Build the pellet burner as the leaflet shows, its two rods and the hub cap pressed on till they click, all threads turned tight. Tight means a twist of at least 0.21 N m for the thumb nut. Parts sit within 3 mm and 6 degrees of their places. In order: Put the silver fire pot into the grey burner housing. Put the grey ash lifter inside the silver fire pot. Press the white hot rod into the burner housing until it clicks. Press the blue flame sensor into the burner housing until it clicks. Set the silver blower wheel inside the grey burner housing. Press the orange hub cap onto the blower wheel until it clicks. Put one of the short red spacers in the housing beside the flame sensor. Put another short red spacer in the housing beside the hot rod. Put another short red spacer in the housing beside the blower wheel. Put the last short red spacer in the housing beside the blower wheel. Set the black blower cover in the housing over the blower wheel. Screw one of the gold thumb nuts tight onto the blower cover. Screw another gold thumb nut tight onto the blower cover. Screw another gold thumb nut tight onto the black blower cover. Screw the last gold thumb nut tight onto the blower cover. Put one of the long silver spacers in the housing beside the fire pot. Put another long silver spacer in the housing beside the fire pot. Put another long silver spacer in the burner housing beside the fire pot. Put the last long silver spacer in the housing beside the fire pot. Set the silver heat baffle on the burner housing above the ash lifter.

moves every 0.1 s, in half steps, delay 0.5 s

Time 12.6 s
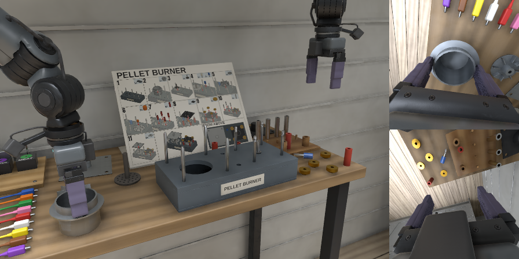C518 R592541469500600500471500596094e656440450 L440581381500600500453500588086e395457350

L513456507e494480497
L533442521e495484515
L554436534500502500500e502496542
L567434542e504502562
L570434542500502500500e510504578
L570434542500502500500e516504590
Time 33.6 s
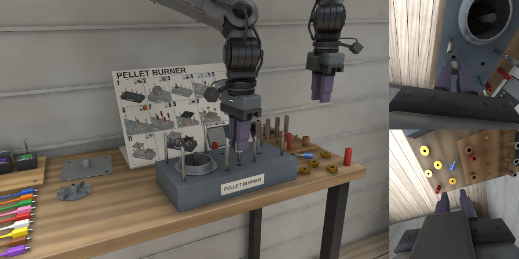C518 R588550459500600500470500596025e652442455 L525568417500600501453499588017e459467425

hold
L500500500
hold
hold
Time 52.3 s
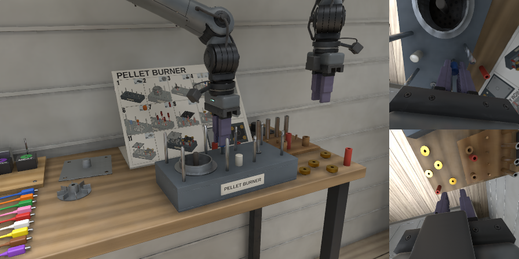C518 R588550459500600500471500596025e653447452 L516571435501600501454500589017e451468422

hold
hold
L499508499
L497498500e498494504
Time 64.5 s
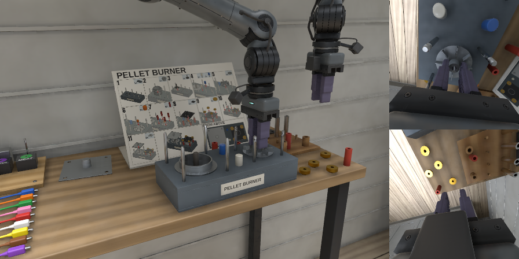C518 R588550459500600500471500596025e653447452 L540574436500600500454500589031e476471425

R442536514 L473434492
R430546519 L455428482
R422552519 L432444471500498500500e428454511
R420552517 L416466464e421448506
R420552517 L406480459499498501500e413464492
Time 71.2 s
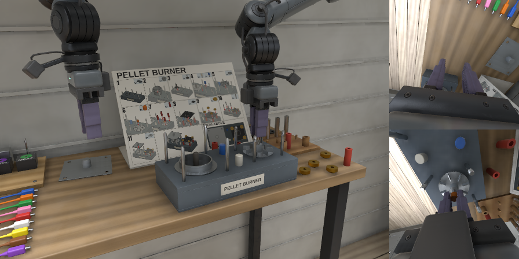C518 R540567436500600500469500595015e597470475 L446550395500600500449500586036e392444360

R500504500
hold
hold
R500508500
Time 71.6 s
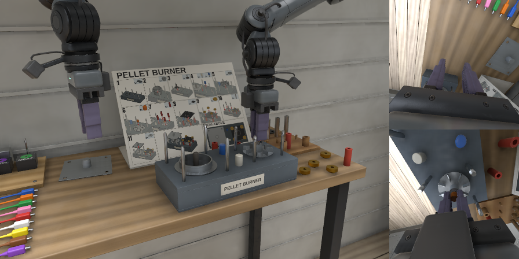C518 R541569436500600500469500595015e597471474 L447550395500600500449500586036e392444360

R500514500
R500516500
R499520501
hold
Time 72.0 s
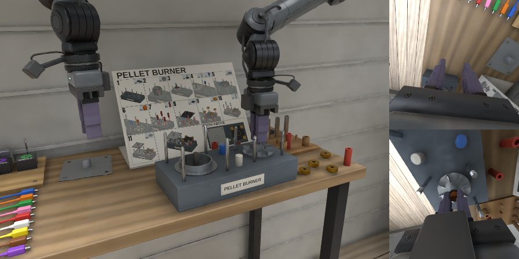C518 R541570436500600500469500595015e597471474 L446550395500600500449500586036e392444360

R501514501
R501502501
R501492501
R501490501
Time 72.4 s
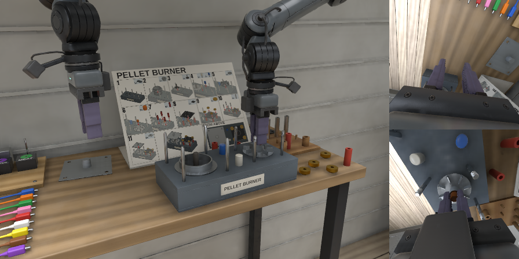C518 R541572435500600499469501595015e597472474 L447550396500600500449500586036e392443360

hold
hold
hold
R501500501
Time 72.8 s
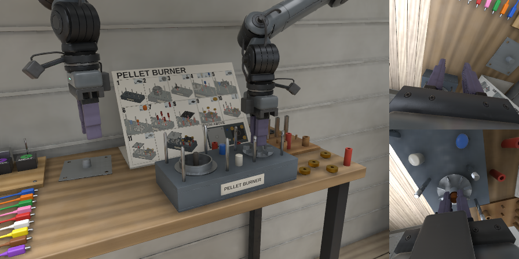C518 R541572435500600500469500595015e597472473 L446550395500600500449500586036e392444360

hold
hold
hold
R501500501500500500515
hold
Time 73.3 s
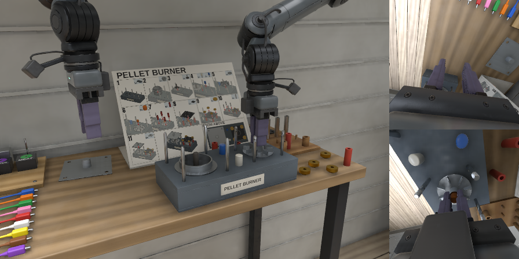C518 R541572435500600500469500595015e597473473 L446550395500600500449500586036e392443360

hold
hold
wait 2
R499498499
R500478500
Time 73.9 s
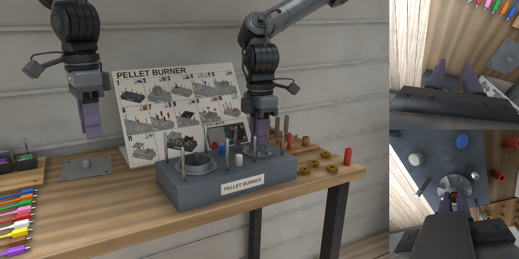C518 R541572435500600499469501595015e598473473 L446550395500600500449500586036e392444360

R499454501501502501500
R492438518501520501503
R488434539500542500500e497452523
R483458558499560499500e492448524
R481492565499570499500e498474510
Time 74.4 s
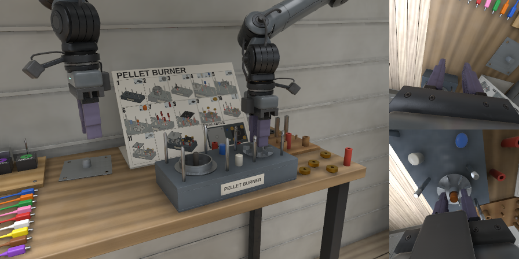C518 R541572435500600500469501595030e598472473 L446550395500600500449500586036e392444360

R478518564500574500500e504502499
R478532564500574500500e503514494
R478538564500570500500
R483542560500566500500
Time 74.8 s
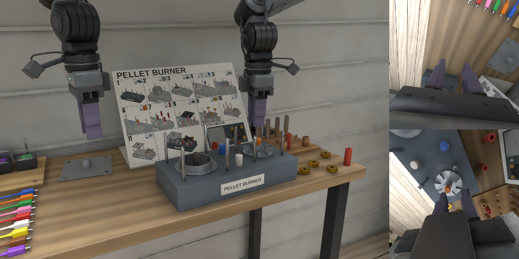C518 R539559441499600500490500600030e598465477 L446550395500600500449500586036e392444360

R488544539500544500500
R495542515501518501500
R497526503501504501500
Re503512494
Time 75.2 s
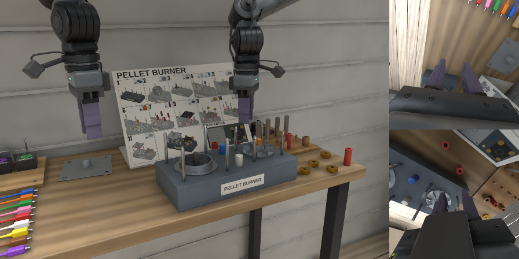C518 R535562454500600500539500592033e598464478 L447550395500600500449500586036e392444360

R500500500 L499500501
hold
R500500500
hold
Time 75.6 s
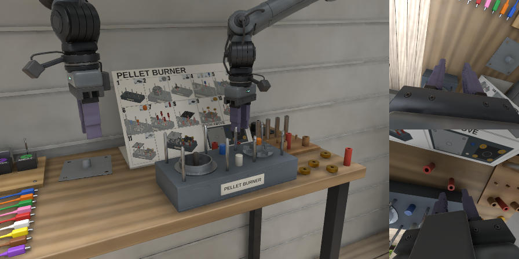C518 R532572463500600500568500574033e597469475 L446550395500600500449500586036e392444360

hold
R499500501
hold
hold
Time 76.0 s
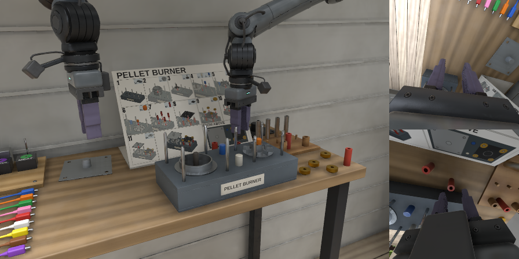C518 R532573463500600500568500574033e597470475 L446550395500600500449500586036e392444360

hold
R493516496
R486536491
R490548493
R497550497
R503544500
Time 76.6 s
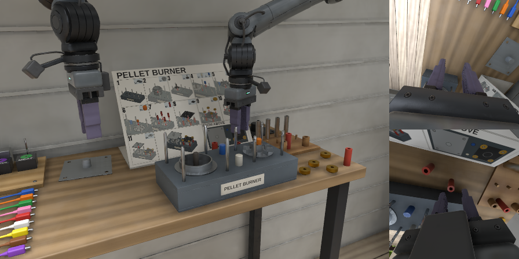C518 R532573463500600500567500574033e597470475 L446550395500600500449500586036e392444360

R501532499
R500516500
hold
hold
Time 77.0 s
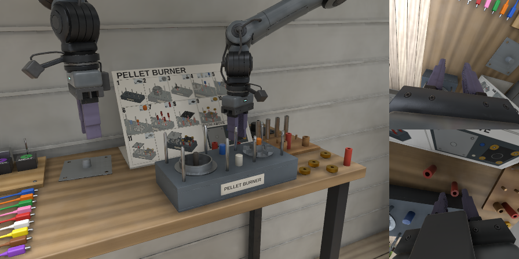C518 R530578462500600500567500574033e594474473 L446550395500600500449500586036e392444360

R500500500500500500476
hold
hold
hold
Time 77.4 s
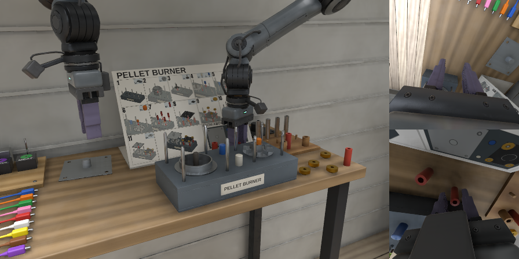C518 R530587462500600500567500574033e593478471 L446550395500600500449500586036e392444360

hold
hold
hold
hold
R500480500
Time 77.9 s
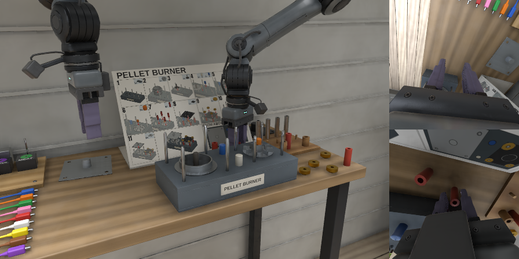C518 R530587462500600500567500574022e593478471 L446550395500600500449500586036e392444360

R499458499e505476514
R499434496500496500500
R498416489500492500500
R495412474501484499500
R493414460499476499500e488460519
R489420450499468499500e468442527
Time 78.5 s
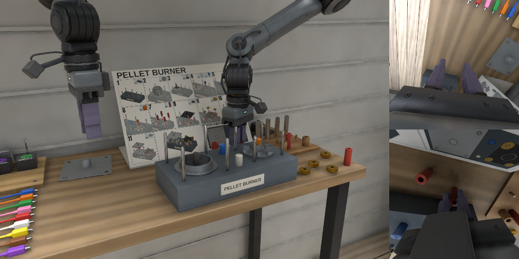C518 R530585462500600500567500574016e593477471 L446550395500600500449500586036e392444360

R489426444500464500500e448424530
R488436437499462499500e434424524
R489454436499460499500e429438512
R493490455499472499500e447464506
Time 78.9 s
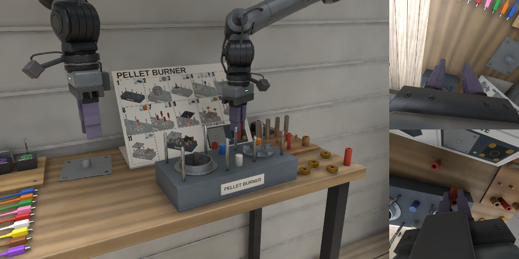C518 R530570460499600500564500577016e595470475 L446550396500600500449500586036e392444360

R498518480500488500500e475494499
R499520496
R499508499
hold
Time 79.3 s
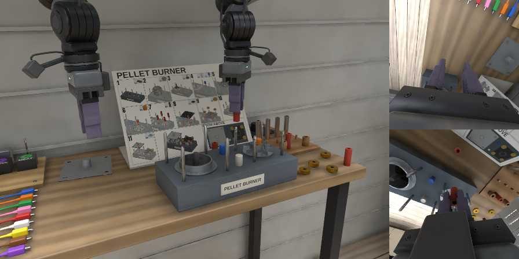C518 R527551447500600500540500592016e586455481 L446550396500600500449500586036e392443360

hold
R500500500
R500504500
R497510500499500499500
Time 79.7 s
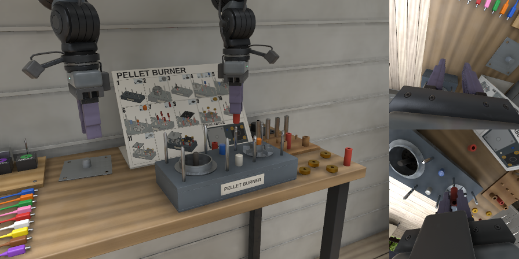C518 R526552440500600500527500596016e578451481 L446550395500600500449500586036e392444360

R497512500
R500510500
R501510501
R500512500
R499512499
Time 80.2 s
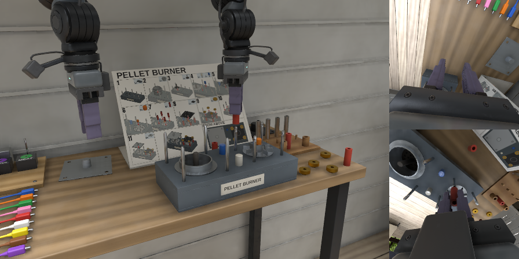C518 R526553440500600500527500596016e578452481 L446550395500600500449500586036e392444360

R500510500
R500510500
R500512500
R500512500
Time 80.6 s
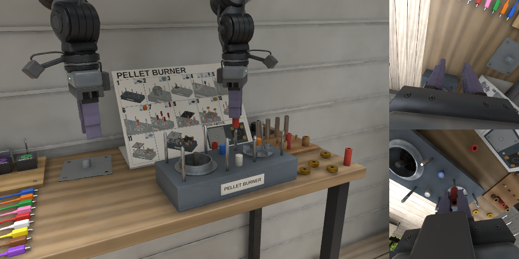C518 R526555441501600500527500596016e578453481 L446550395500600500449500586036e392444360

R500500500
hold
hold
hold
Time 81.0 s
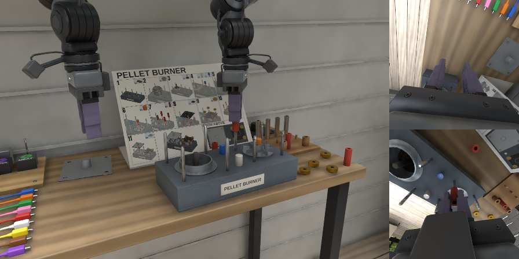C518 R526557441500600500527500596016e578455480 L446550395500600500449500586036e392444360

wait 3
R500498500
R501496501
R501500501
R500508500
R500510500
R500500500
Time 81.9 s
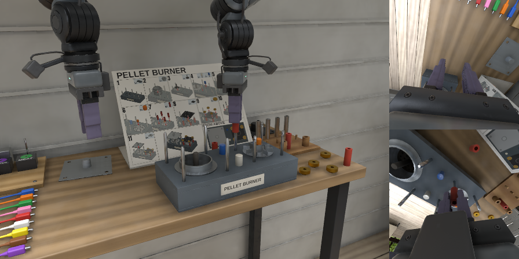C518 R526558440500600500527500596016e578455480 L446550395500600500449500586036e392444360

hold
hold
hold
hold
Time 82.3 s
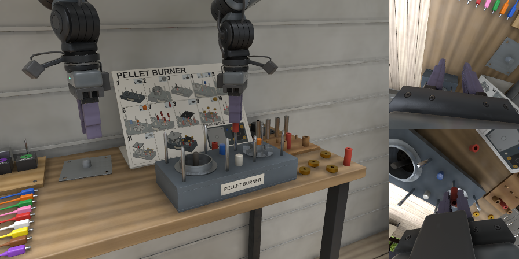C518 R526558441501600500527500596016e578455480 L446550396500600500449500586036e392444360

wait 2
R499498499
R500498497501500501500
R500502500
R500508500
R500508500
hold
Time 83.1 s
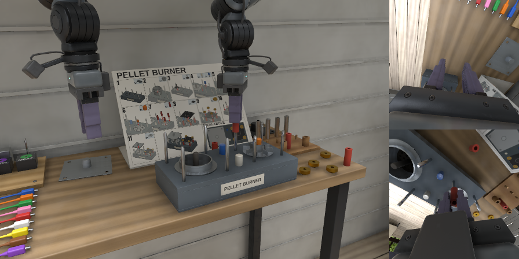C518 R526558441500600500527500596016e578455480 L446550395500600500449500586036e392444360

hold
R500500500
hold
hold
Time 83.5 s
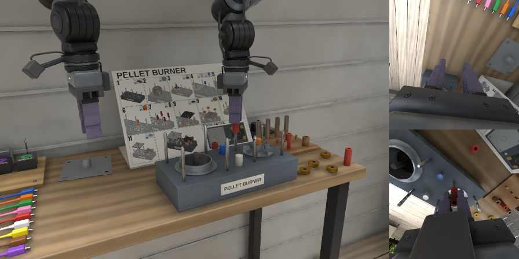C518 R526559441500600500527500596016e578456480 L446550396500600500449500586036e392444360

R500520500
R500538500
R500546497
R500544500
R500534500
R500524500500500500516
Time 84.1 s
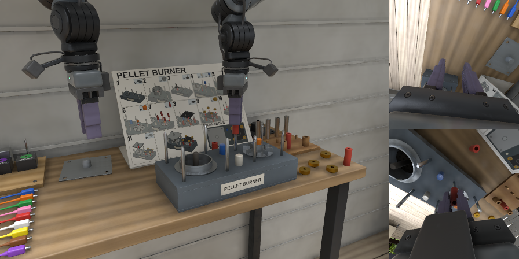C518 R526559440500600500527500596016e578456480 L446550395500600500449500586036e392444360

R500512500
hold
hold
hold
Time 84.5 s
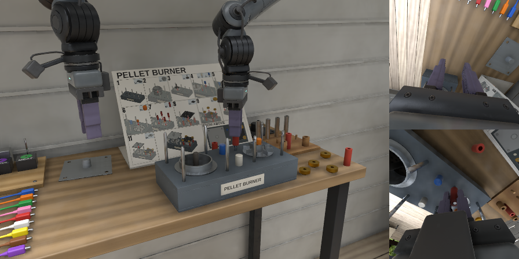C518 R526569440500600500527500596016e578462478 L446550395500600500449500586036e392444360

R500500500
hold
hold
hold
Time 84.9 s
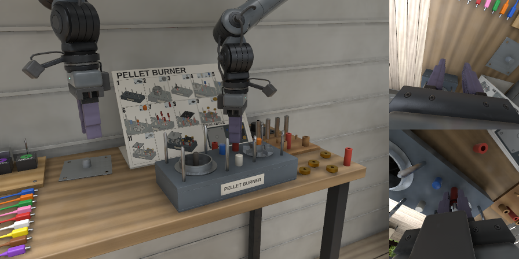C518 R526572440500600500527500596024e578464477 L446550396500600500449500586036e392444360

R500476500e498482507
R499450501500498500500e498466513
R491436517500490500500e498454516
R482440531500480500500
R466472557500464500500
R455512578499448499500
R451542582499446499500
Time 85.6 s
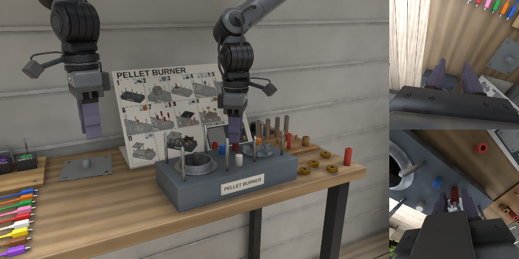C518 R526570440500600500527500596032e578463478 L446550395500600500449500586036e392444360

R457554571500454500500e461508490
R475554543501470501500e468514489
R492546518
R500528503500498500500
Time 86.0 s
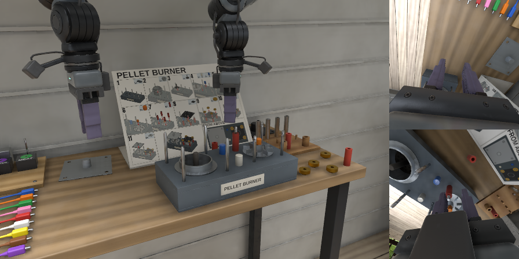C518 R522559447500600500511500599032e577453481 L446550396500600500449500586036e392444360

hold
hold
hold
hold
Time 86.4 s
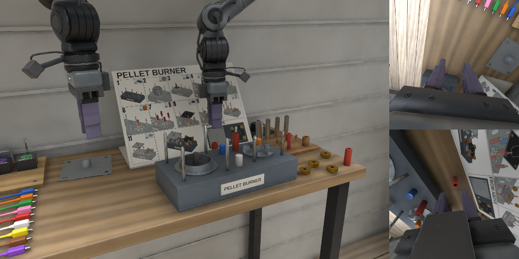C518 R513569462500600500478500598032e569455479 L446550396500600500449500586036e392444360

R500502500
R500512500500496500500
R501528499500488500500
R503542497500486500500
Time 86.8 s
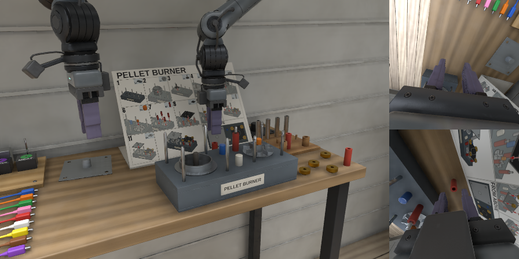C518 R513573463500600500477500597032e569457478 L446550396500600500449500586036e392444360

R503550500
R500546500
R499536499
R500522500
R501510501
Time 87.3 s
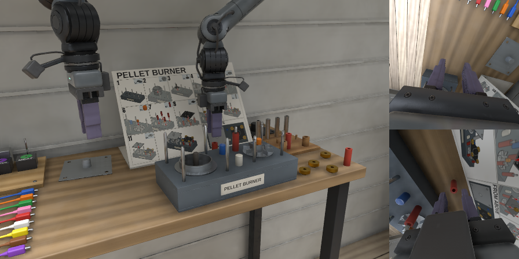C518 R513576463500600500473500596032e568458477 L446550396500600500449500586036e392444360

hold
hold
R499500499500500500477
hold
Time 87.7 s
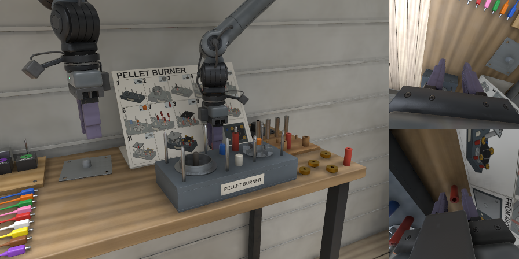C518 R513585462500600500470500595032e566465474 L446550395500600500449500586036e392444360

hold
hold
hold
hold
hold
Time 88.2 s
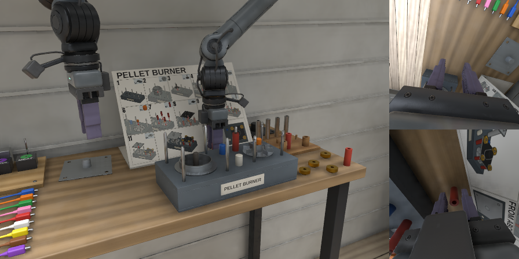C518 R513587463500600500470500595032e566466474 L446550395500600500449500586036e392444360

hold
hold
hold
R501500499
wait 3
R503476497e504480510
R506448492e512464519
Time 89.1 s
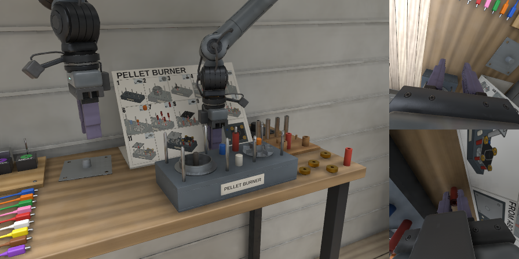C518 R513587463500600500470500595017e566466474 L446550395500600500449500586036e392444360

R513426479e522454523
R521414461e528450523
R524406453500498500500e529448522
R525406451e525452518
R531416443e518456513
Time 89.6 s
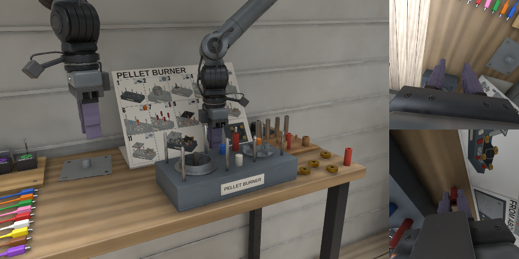C518 R513585462500600500470500595017e566464475 L446550395500600500449500586036e392444360

R537428432499498499500e507464507
R543450418e500484503
R548472411500498500500e492506497
R551484405e479516492
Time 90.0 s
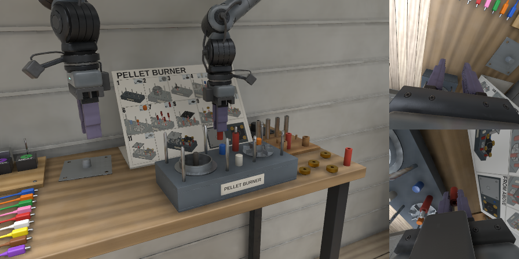C518 R517566455500600500470500595017e572453480 L446550395500600500449500586036e392444360

R548492411499498499500e468520489
R531512440499498499500
R516528471
R506522489
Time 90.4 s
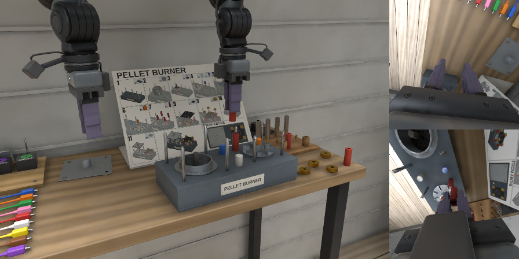C518 R525550440500600500469500595017e575446482 L446550396500600500449500586036e392444360

hold
hold
hold
hold
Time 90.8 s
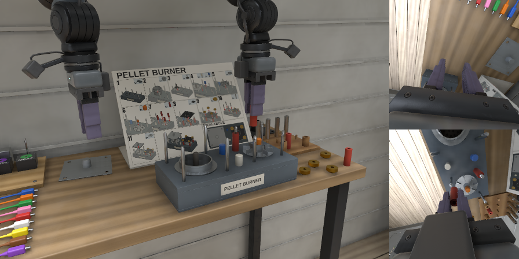C518 R535549422500600500467500594017e569450480 L446550395500600500449500586036e392444360

hold
R499504501
R499510501
R499512501
R500512500
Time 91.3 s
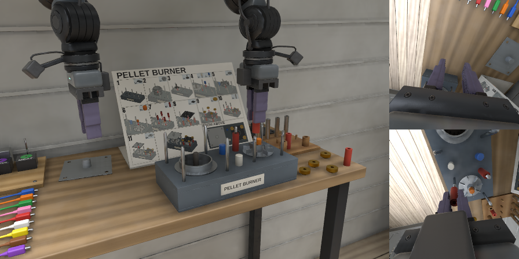C518 R536552421500600500467500594017e569453479 L446550395500600500449500586036e392444360

R500510500
R500510500
R500512500
R500512500
R500510500
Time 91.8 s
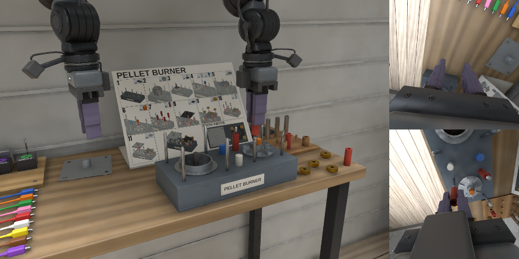C518 R535554421500600500467500594017e569454479 L446550395500600500449500586036e392444360

R501510501
R500512500
R500508500
hold
